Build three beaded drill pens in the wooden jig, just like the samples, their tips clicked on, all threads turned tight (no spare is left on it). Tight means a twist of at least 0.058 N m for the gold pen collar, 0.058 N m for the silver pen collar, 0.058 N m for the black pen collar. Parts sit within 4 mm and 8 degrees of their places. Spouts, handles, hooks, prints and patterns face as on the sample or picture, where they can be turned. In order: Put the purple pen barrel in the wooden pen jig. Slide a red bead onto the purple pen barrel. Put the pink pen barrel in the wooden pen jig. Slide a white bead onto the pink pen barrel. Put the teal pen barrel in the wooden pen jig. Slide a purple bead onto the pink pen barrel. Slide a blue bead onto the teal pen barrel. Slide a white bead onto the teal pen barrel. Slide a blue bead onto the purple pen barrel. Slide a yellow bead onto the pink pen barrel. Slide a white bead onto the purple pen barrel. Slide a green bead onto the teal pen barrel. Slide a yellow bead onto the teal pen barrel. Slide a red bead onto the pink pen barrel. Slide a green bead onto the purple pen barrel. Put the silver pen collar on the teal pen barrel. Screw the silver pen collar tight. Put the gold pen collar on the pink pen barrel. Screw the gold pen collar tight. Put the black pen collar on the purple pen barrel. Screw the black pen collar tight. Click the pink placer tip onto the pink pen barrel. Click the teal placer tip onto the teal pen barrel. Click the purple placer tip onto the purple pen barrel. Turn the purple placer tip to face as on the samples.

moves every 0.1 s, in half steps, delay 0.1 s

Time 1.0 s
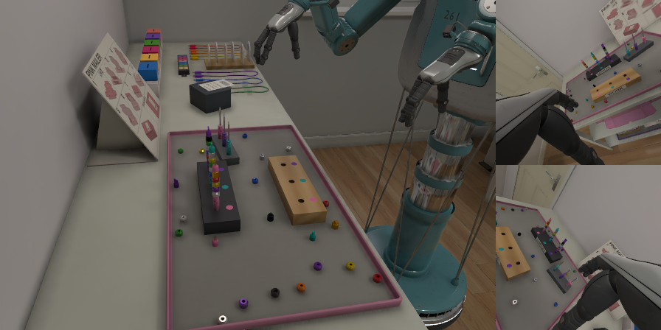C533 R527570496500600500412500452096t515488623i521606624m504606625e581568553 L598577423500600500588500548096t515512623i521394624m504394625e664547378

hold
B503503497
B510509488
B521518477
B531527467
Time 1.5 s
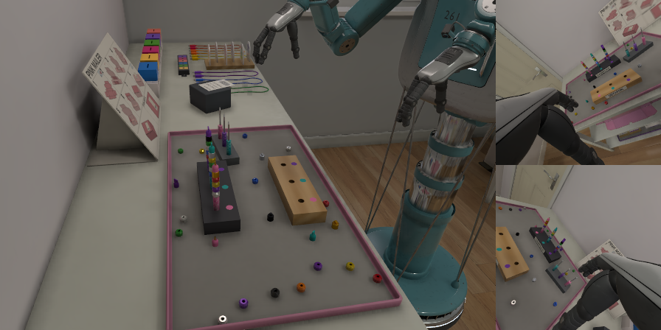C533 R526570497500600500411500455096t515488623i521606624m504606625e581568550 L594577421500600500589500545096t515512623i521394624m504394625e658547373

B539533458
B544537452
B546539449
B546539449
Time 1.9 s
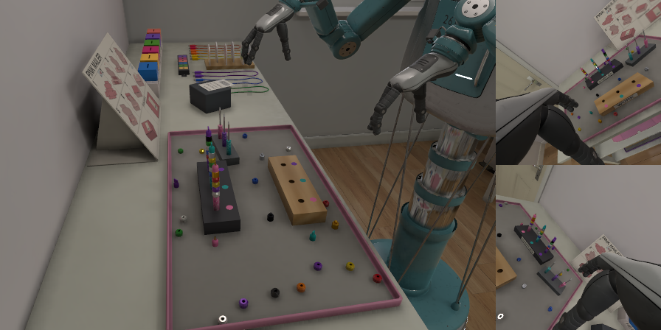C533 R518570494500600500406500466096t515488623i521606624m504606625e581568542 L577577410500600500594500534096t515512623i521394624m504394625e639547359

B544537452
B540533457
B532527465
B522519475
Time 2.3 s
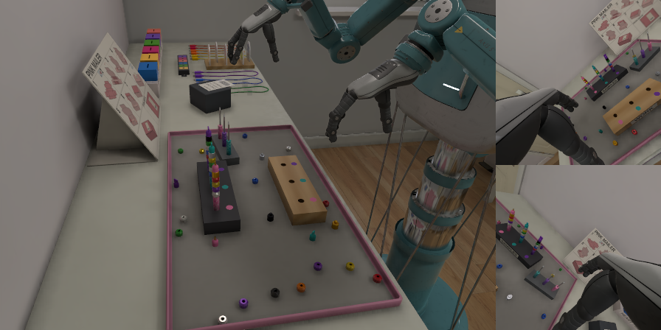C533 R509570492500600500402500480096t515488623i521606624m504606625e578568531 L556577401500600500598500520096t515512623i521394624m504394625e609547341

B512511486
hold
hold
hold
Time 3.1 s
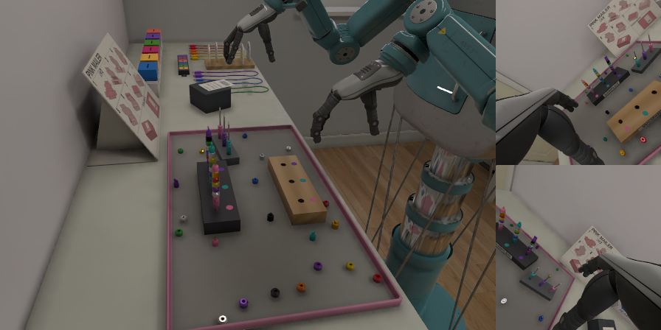C533 R507570492500600500401500483096t515488623i521606624m504606625e577568528 L551577400500600500599500517096t515512623i521394624m504394625e598547336

R504496499500492500500 L497496493500502500500
R509492495500484500500 L491492482500504500500
R511490494500474500500 L483486469500516500500
R514490492500466500500 L479482458500528500500
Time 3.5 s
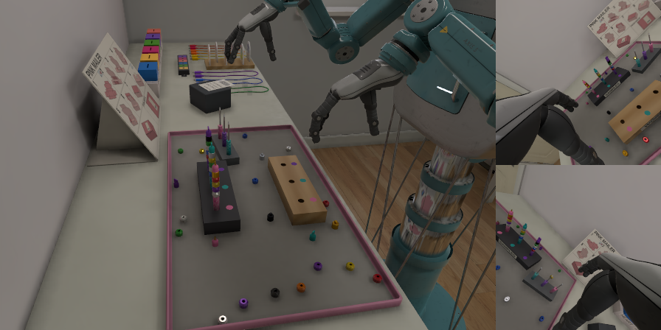C533 R509569492500600500404500473096t515488623i521606624m504606625e577568529 L549575396500600500599500512096t515512623i521394624m504394625e600544333

R516490493500464500500 L476480451500536500500
R516490493500464500500 L476480449500538500500
R513490494500462500500 L474478449500536500500
R513490494500462500500 L474478449500536500500
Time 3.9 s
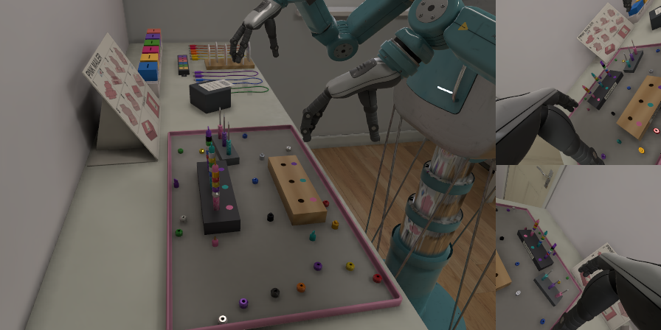C533 R512567490500600500415500448096t515488623i521606624m504606625e577566532 L544571386500600500599500486096t515512623i521394624m504394625e609536323

R514490492498464500500 L474478449500538500500
R514490492500464500500 L474480449500538500500
R513492494500468500500e493484517 L474478451500536500500
R511494494500476498500e494480525 L478480453500534500500
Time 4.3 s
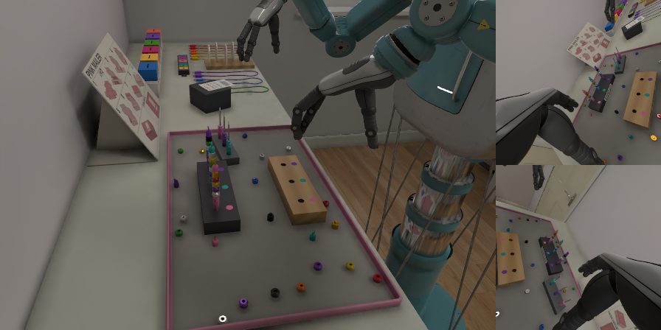C533 R515565489499600500431500428096t515488623i521606624m504606625e576564535 L538567375501600500592499460096t515512623i521394624m504394625e615530319

R507496497500486498500e497486520 L482484464500524502500
L488490476500514502500
hold
L499500496
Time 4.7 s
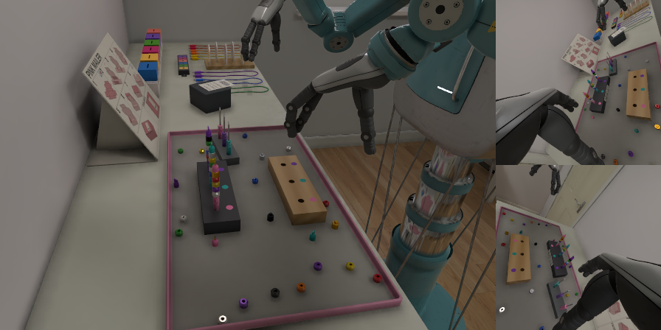C533 R516564488500600500435500424096t515488623i521606624m504606625e575562537 L536564370500600500586500449096t515512623i521394624m504394625e615528318

hold
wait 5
R500504500 L502504500
R500512500e500506510 L502512500e500514500
R500522500e499514516 L500524500500500498500e498530502
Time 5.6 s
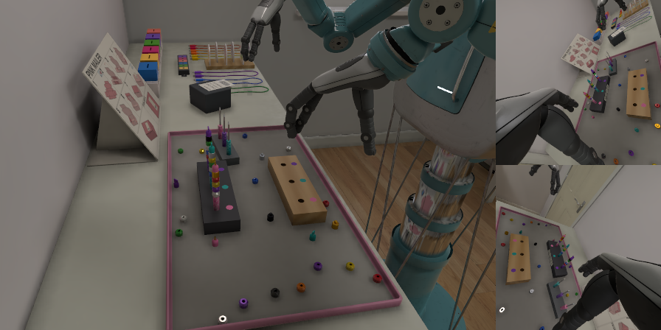C533 R516565488500600500435500424096t515488623i521606624m504606625e575562538 L536565370500600500586500449096t515512623i521394624m504394625e616529318

R500534500e497526518 L498534500e496544501
R498542500e497534518 L498542500e496552499
R500552500e499540518 L500552500e498558500
R500552500e501540516 L500554500e498556500
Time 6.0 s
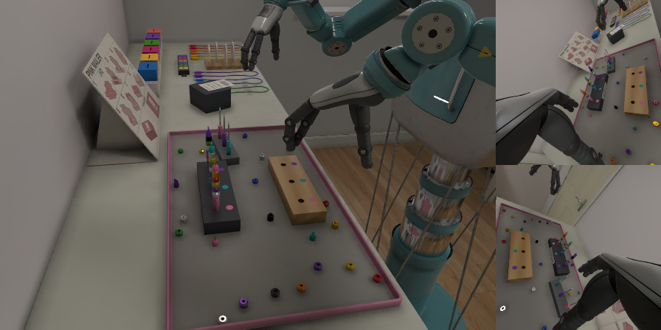C533 R516572488500600500435500424096t515488623i521606624m504606625e575567541 L536571370500600500586500449096t515512623i521394624m504394625e615536318

R500548500e500540512 L500548502e498550498
R500544500e496538510 L500544500e496548497
R500544500e496538510 L498542500e496548497
R498540500e494538509 L500540500e496546497
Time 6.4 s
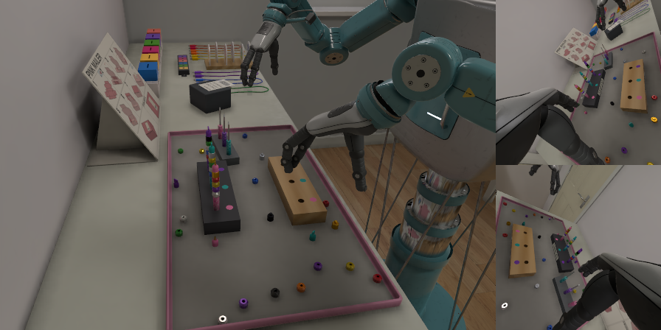C533 R516582488500600500435500424096t515488623i521606624m504606625e575575544 L536582370500600500586500449096t515512623i521394624m504394625e615547318

R500542500e494538509 L500542500e496546497
R500544500e496538511 L500544500e497546495
R500542500e494538509 L500542500e497546495
R500542500e494538509 L500542500e497546495
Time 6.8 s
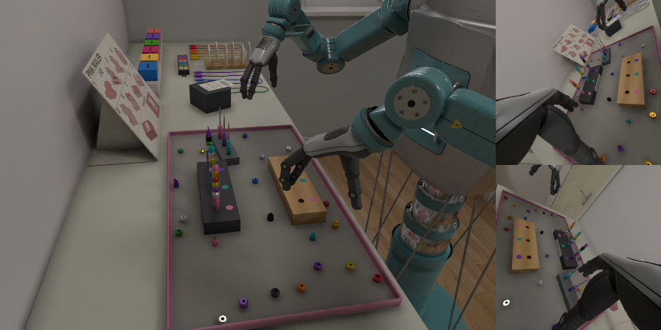C533 R516591488500600500435500424096t515488623i521606624m504606625e574583546 L536591370500600500586500449096t515512623i521394624m504394625e614557317

R500542500e494538511 L500544500e497546495
R500544500e494538511 L500544500e495546495
R500544500e494540511 L500544500e495546495
R500544500e494540511 L500544500e495548495
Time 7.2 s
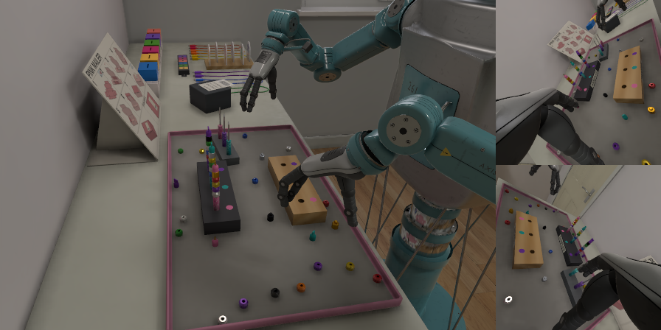C533 R516601488500600500435500424096t515488623i521606624m504606625e572593549 L536601370500600500586500449096t515512623i521394624m504394625e613569316

R500542500e492538511 L500542500e495548495
R500542500e494536513 L500542500e497548495
R500542500e495534515 L500542500e497546495
R500538500e493530515 L500536500e497542495
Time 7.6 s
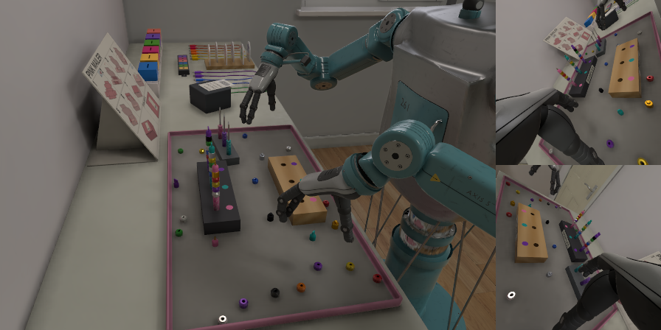C533 R516609488500600500435500424096t515488623i521606624m504606625e571599551 L536609370500600500586500449096t515512623i521394624m504394625e612577315

R502528500e489524516 L500528500e495538495
R502514500e489512514 L502516500e497528495
Re496500511 Le498514498
hold
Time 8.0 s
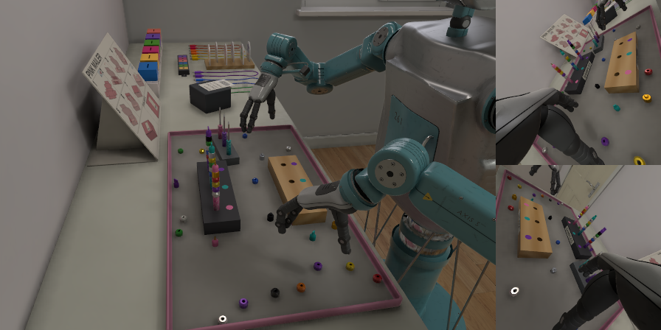C533 R516615488500600500435500424096t515488623i521606624m504606625e569604554 L536615370500600500586500449096t515512623i521394624m504394625e611585314

hold
L500502500500500500500
hold
hold
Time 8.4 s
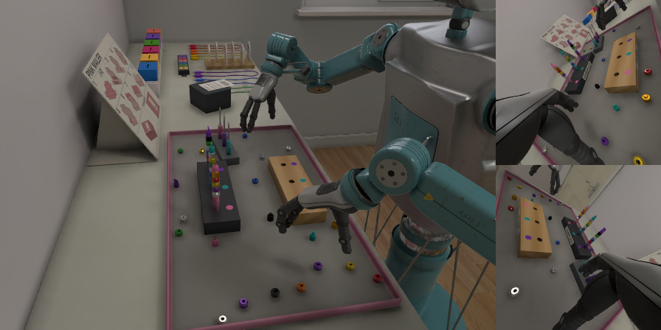C533 R516615488500600500435500424096t515488623i521606624m504606625e569604554 L536615370500600500586500449096t515512623i521394624m504394625e611585314

Rm500497500
Ri498500500m500480498
Ri496500500m500453483
Ri495500500m502445459
Rm502463455
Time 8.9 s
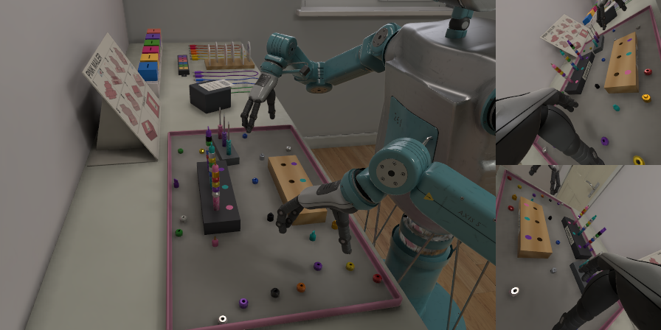C533 R516615488500600500435500424084t515488623i518605624m504569615e569604554 L536615370500600500586500449096t515512623i521394624m504394625e611585314

Ri498500500m502486469
hold
Rm500499496
Rt500501500i500499500
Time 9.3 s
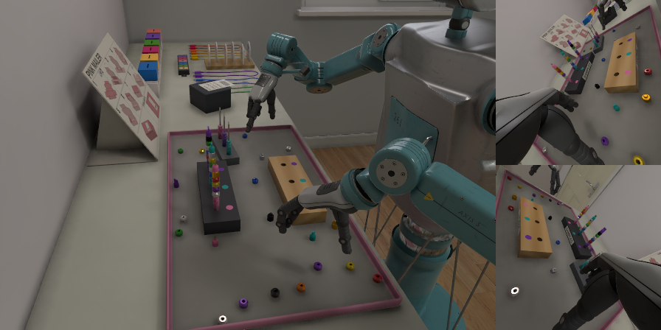C533 R516615488500600500435500424072t515488623i516605624m506544575e569604554 L536615370500600500586500449096t515512623i521394624m504394625e611585314

R500494500t500506501i500493501
R498482500t500511501i500488501
R495466495t500515501i500485501
R493450491t500513500i500486500
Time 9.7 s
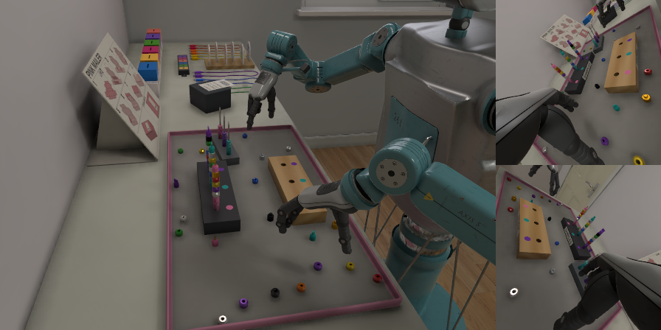C533 R516613488500600500435500424058t515497624i516595625m506543575e568603554 L536615370500600500586500449096t515512623i521394624m504394625e611585314

R486444485t500512500i500487500
R479444480t500513500i500488500
R473450471t500513500i500488500
R467456466t500511500i500488500
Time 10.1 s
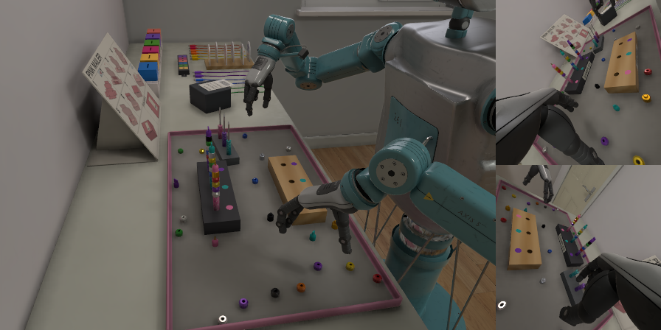C533 R512600484500600500435500424030t515515624i516576625m506543575e557597548 L536615370500600500586500449096t515512623i521394624m504394625e611585314

R464466461t500509500i500495500
R461472459t500508500i500495500
R459478456t500503499i500494499m500500499
R457482454t500499500i499500500m500501500
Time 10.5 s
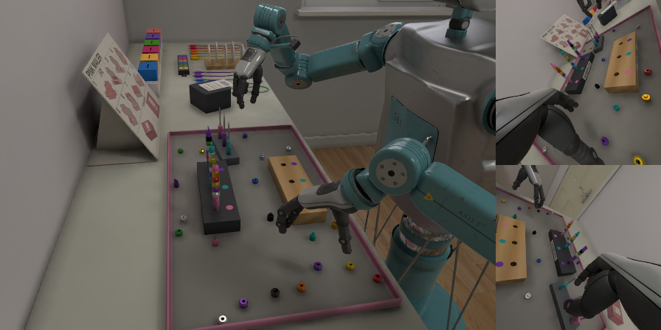C533 R505594476500600501435501424017t515524624i516569625m506543574e549594541 L536615370500600500586500449096t515512623i521394624m504394625e611585314

R457488454t500501500i499500500
R455490454t501516496i502485496m500500499
R455494454t500502500i500498500m500499500
R456496452t501508498i501493498m500500499
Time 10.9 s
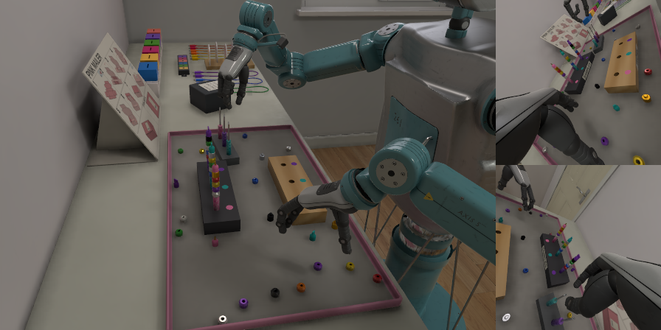C533 R494591465501600501435501424004t516532623i516560624m506543574e540589528 L536615370500600500586500449096t515512623i521394624m504394625e611585314

R455498454t499494502i498507502m500500501
R455500454i499505501
R457500454499496504500
R458500452501488508500
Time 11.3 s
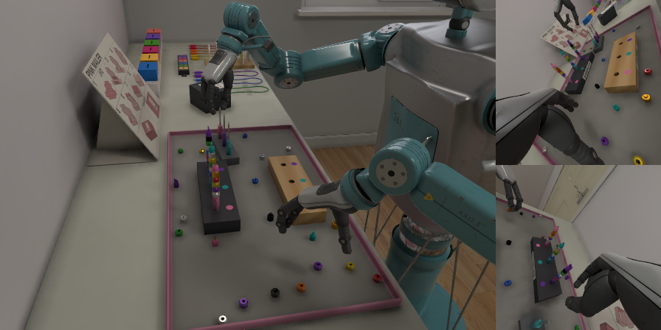C533 R485591455500600500436500423012t515527624i515566625m506543575e536586518 L536615370500600500586500449096t515512623i521394624m504394625e611585314

R458500452503484509500
R458500452503484509500
R458502452503484509500
R455504454505484509500
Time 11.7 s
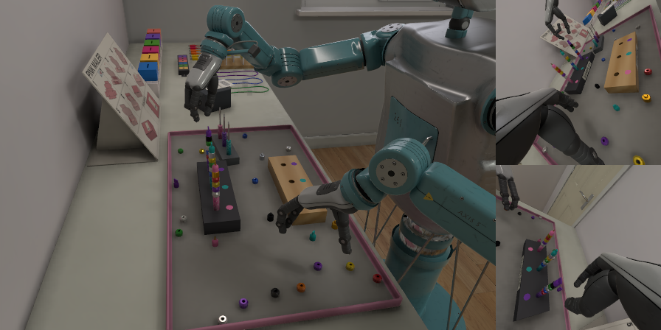C533 R477591447495600502444499417013t515527625i515566625m506543575e534582510 L536615370500600500586500449096t515512623i521394624m504394625e611585314

R457512454505482509500
R461522457502482511500
R468536464502484511500
R475548471503484509500
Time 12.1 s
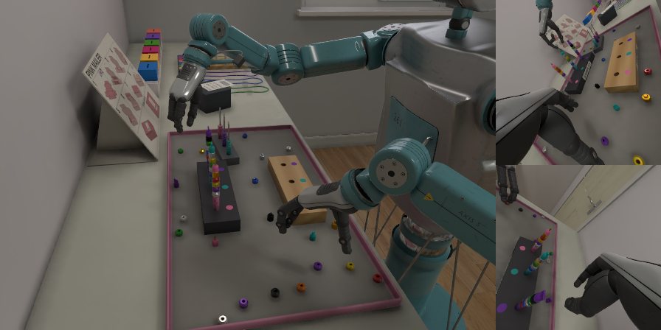C533 R467596436488599504457498410013t515527625i515566625m506543575e532576498 L536615370500600500586500449096t515512623i521394624m504394625e611585314

R485556481503484509500
R493562491503484509500
R498566498505482509500
R500566500505482509500
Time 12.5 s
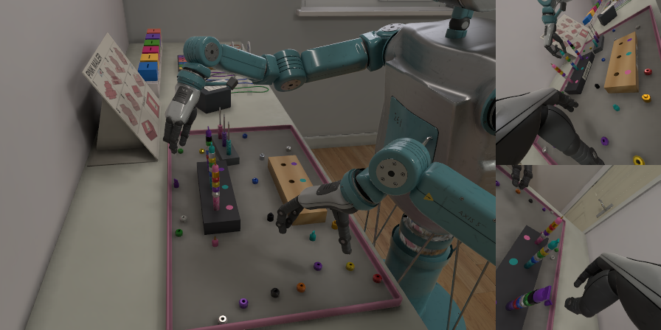C533 R465608434481598505468498405013t515527625i515566625m506543575e533581496 L536615370500600500586500449096t515512623i521394624m504394625e611585314

R500564500503484509500
R498562500503484507500
R498550502503486507500
R498534500501490504500
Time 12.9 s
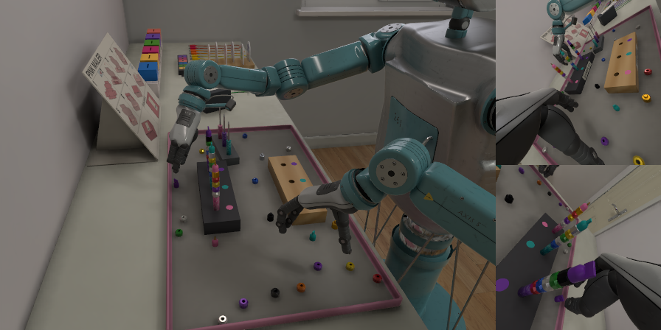C533 R464620434476597505478499402013t515527625i515566625m506543575e535586496 L536615370500600500586500449096t515512623i521394624m504394625e611585314

R498518502
R498508500500498500500
R498504500
hold
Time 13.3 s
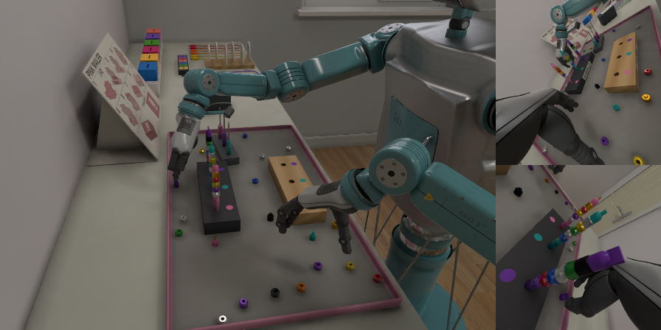C533 R464623434475597504482499402013t515527625i515566625m506543575e536587496 L536615370500600500586500449096t515512623i521394624m504394625e611585314

R500500500
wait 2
R498512502
R496524501
R494534501
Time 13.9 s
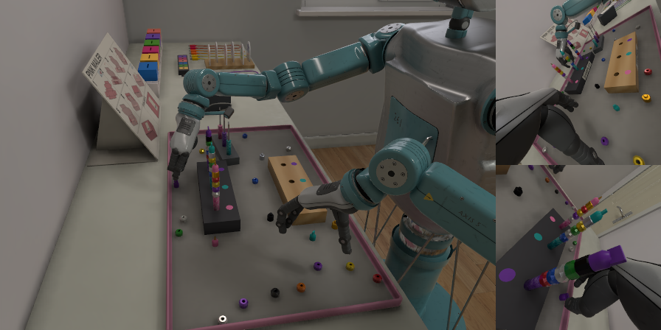C533 R464625434475597504482499402013t515527625i515566625m506543575e536588495 L536615370500600500586500449096t515512623i521394624m504394625e611585314

R492532501
R494526501
R496516501
R498510500
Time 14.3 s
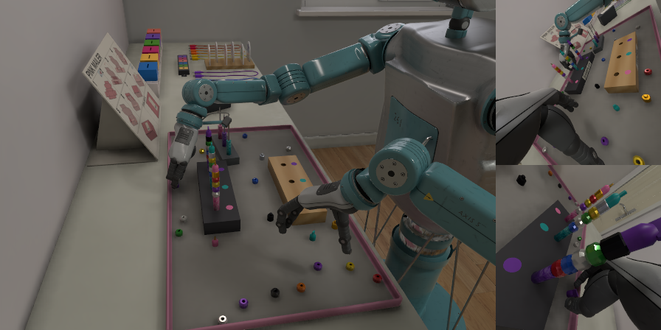C533 R462631434475597504482499402013t515527625i515566625m506543575e536588493 L536615370500600500586500449096t515512623i521394624m504394625e611585314

hold
R498502500
Rt501504500i500499500
Rt500507500i500493501
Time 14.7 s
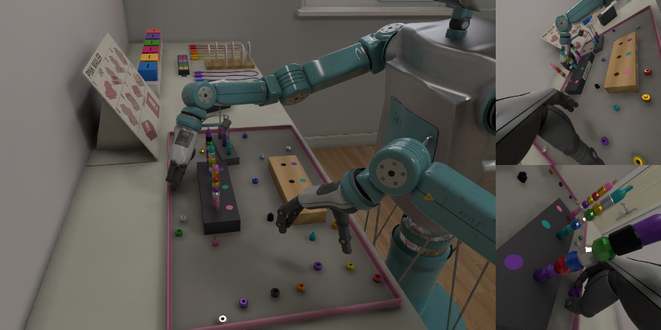C533 R462632434475597504482499402014t515526625i515566625m506543575e536588493 L536615370500600500586500449096t515512623i521394624m504394625e611585314

R500502500i500491501
Rt500507500i500495500
Rt500506500i501495499
Rt500503499i501493498m500500499
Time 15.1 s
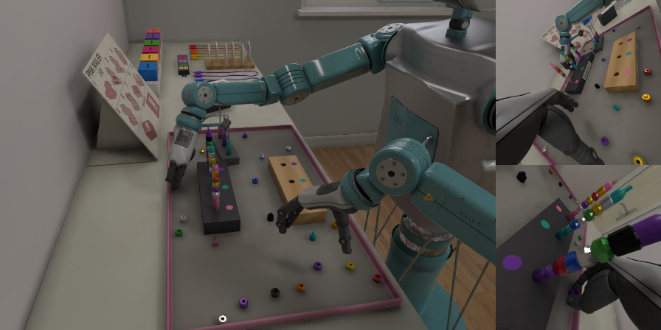C533 R462632434475597504482499402004t515533625i515560626m506543575e536588493 L536615370500600500586500449096t515512623i521394624m504394625e611585314

Rt501506497i502489497m500500497
Rt501510496i502486496
Ri502488496m500500497
Rm500500497
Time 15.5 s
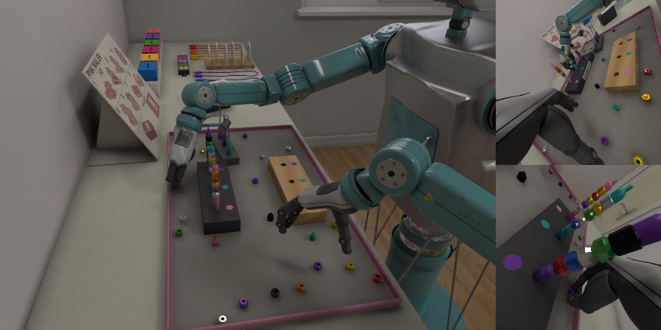C533 R462632434475597504482499402001t515534624i516557626m506543572e536588493 L536615370500600500586500449096t515512623i521394624m504394625e611585314

Rm500500497
Rm500500497
hold
Rt502510497m500500497
hold
